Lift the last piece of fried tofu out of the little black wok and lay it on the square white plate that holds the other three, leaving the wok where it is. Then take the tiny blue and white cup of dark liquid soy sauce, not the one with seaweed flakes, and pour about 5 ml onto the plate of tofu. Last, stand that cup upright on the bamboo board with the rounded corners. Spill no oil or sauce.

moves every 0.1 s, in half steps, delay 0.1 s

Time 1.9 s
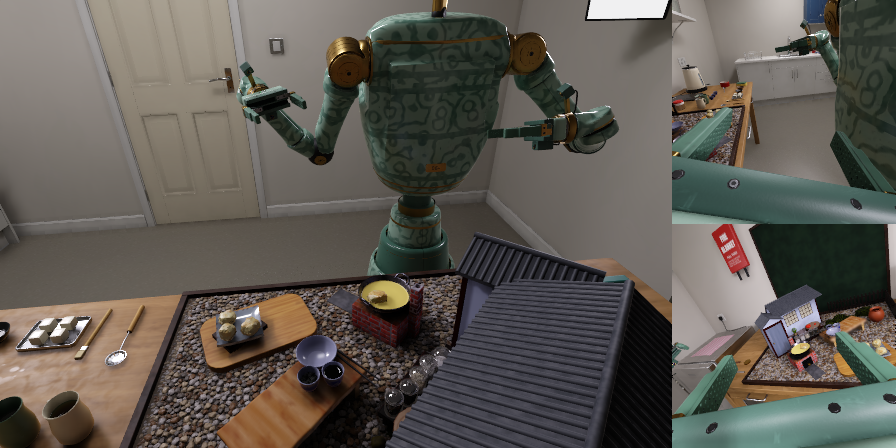C530 R467552474548507412413515454110e484601546 L591567463400507507509529595110e679588519

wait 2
R503500497500498497500
R505498488500496492500
R510498480501492487500
R514498472502488483500e493510466
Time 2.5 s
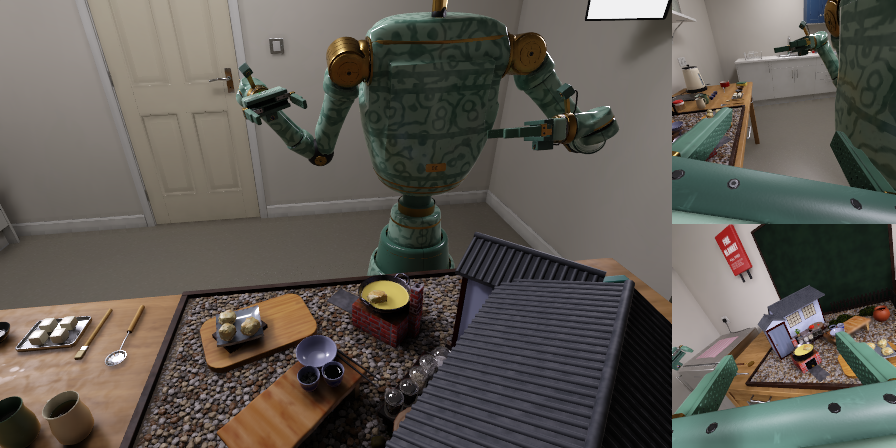C530 R468552471551504414415520451110e483601544 L591567463400507507509529595110e679588519

R520496467502486480500e494512454
R525492461503482476500e493512448
R532490453506478473500e492512441
R537486447508474470500e491510432
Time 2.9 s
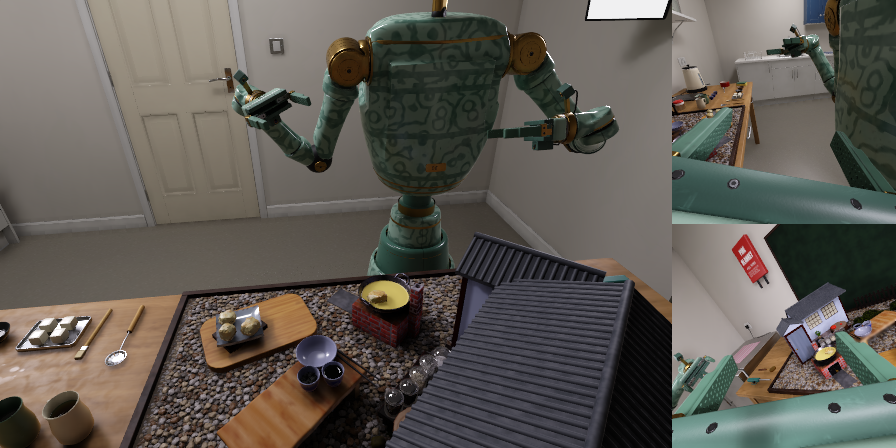C530 R473551463562497422427535441110e482604533 L591567463401507507509529595110e679588519

R544482443510470471500e489508425
R554480438511466473500e492504420
R561480433513466477500e493500415
R568478432516466482500e496494412
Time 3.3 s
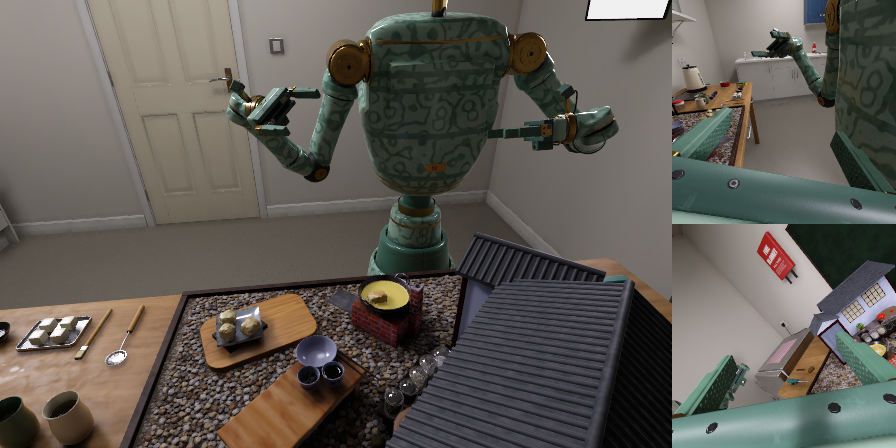C530 R484547450578489438452553430110e480605516 L591567463400507507509529595110e679588519

R578474433518464486500e496488410
R587472434521462492500e496482407
R598470437524462497500e495476404
R605468444526464502500e498468404
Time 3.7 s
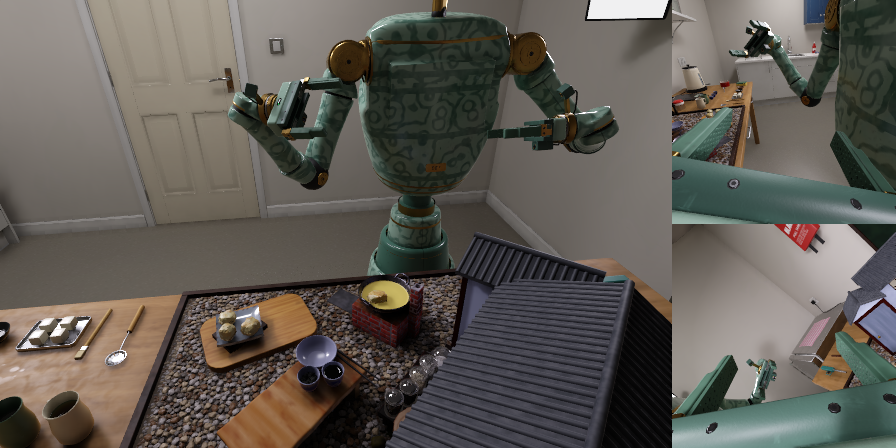C530 R503541436592491461476566429110e479601496 L591567463401507507509529595110e679588519

R611470449527466509500e500460405
R615474456529468516500e498452407
R617480466529472524500e499444409
R616488473531476531500e497438414
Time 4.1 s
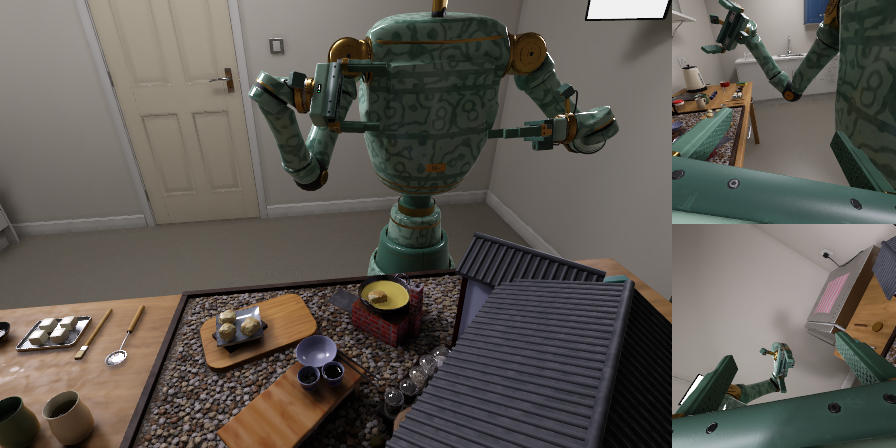C530 R524536428598504482485577438110e479594481 L591567463400507507509529595110e679588519

R611496479531482537500e496432421
R603508482530490541500e498428428
R591518483526498545500e497424435
R577530481524506548500e496420442
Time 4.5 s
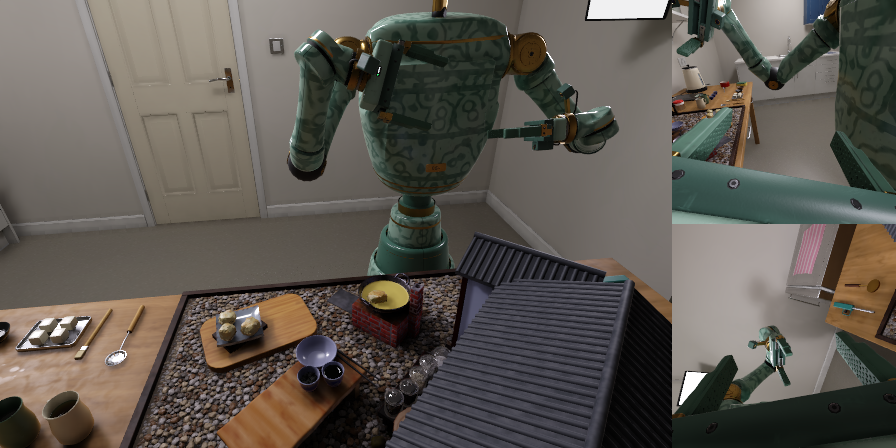C530 R550537423592539498465582456110e479576460 L591567463400507507509529595110e679588519

R561538477521512551500e495418449
R543544474518520552500e494418456
R524548468514526550500e491418465
R505548462511532550500e493420472
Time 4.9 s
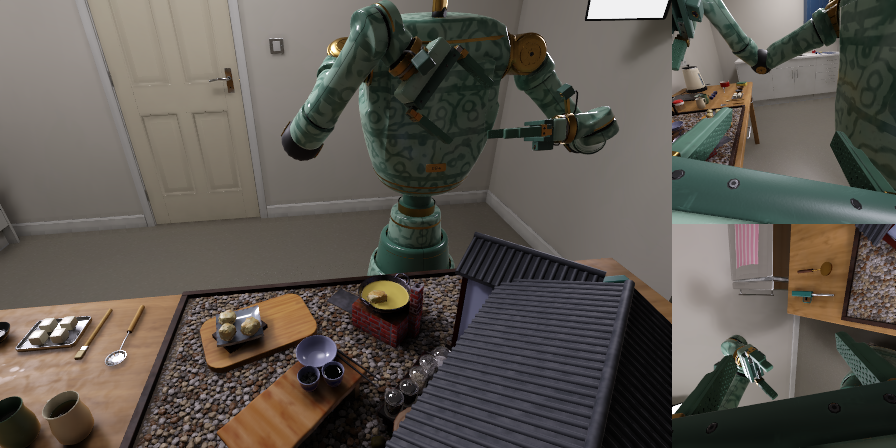C530 R560547417571570495431568473110e478559450 L591567463400507507509529595110e679589519

R488546457507536549500e490420478
R472544453502540545500e489424485
R457538450499542543500e487428491
R445528447498542538500e488430495
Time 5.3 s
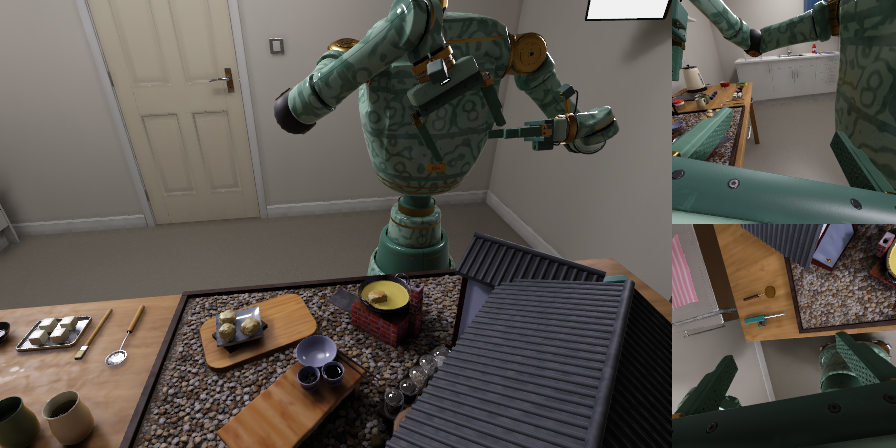C530 R555556407540590482409541498110e476542447 L591567463400507507509529595110e679588519

R437520448493542534500e487438499
R431514451490540532500e492442500
R427508455490538529500e487446505
R427500458490536526500e489450506
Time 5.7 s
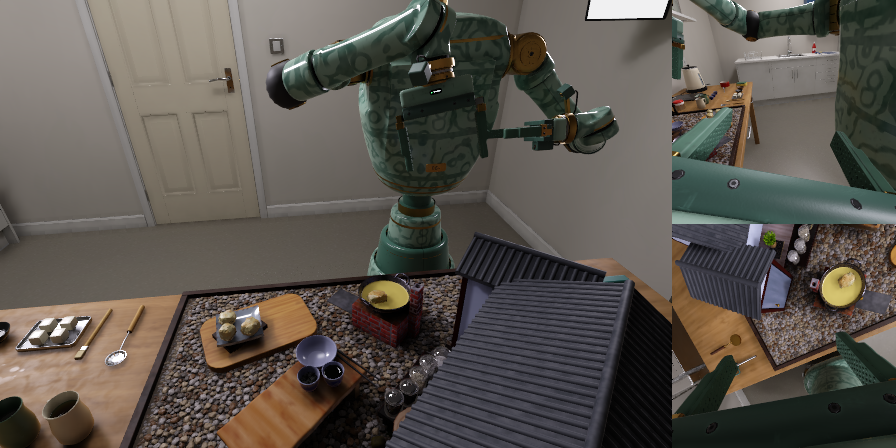C530 R543560397514594470405521522110e475533446 L591567463400507507509529595110e679588519

R430496464490534523500e492458506
R436494469489530517500e490464508
R442492474489526515500e495466506
R451490480491522513500e495476506
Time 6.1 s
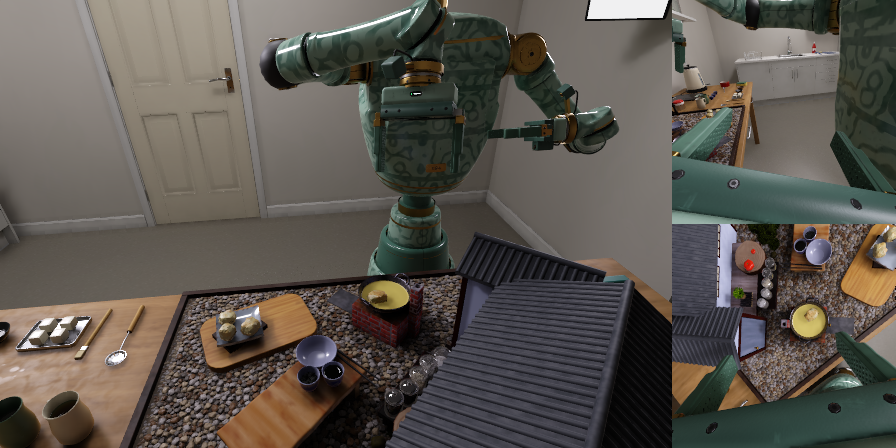C530 R528559389492592462410510543110e472524448 L591567463400507507509529595110e679589519

R460492485493516510500e495480506
R473494489496512507500
R484496494
R493498499499502501500
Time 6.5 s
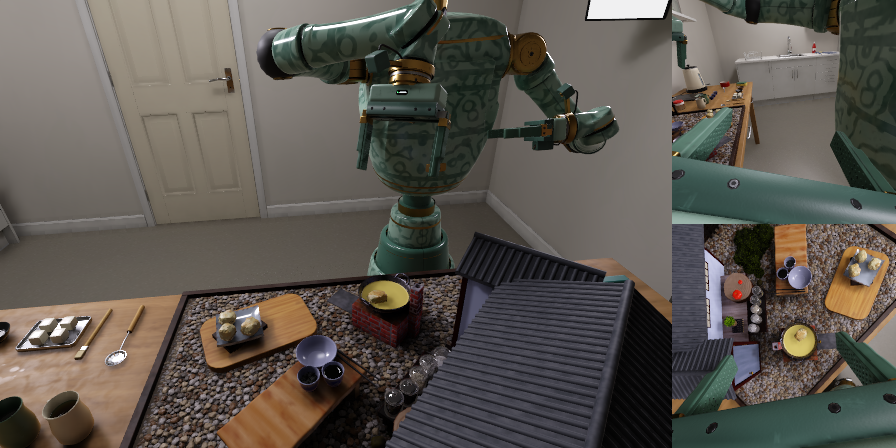C530 R521558386482590460415506553110e471519449 L591567463400507507509529595110e679588519

hold
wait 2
R501502501
R501510501e500508497 L500510500e507504498
R500524500e498520496 L500524500e514512497
